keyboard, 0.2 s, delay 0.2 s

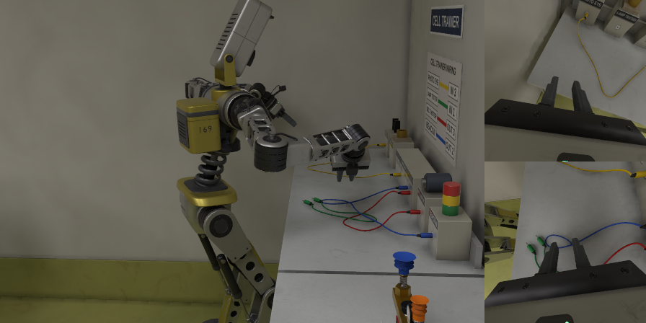R 303 502 1538, -2 77 64, 100 0 3, 28. L 198 448 2167, 72 69 2, 2 0 -100, 28. Base. Camera 600, -1 27 96, 100 5 0

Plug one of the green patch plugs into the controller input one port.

R> a13 f8 w3 q7
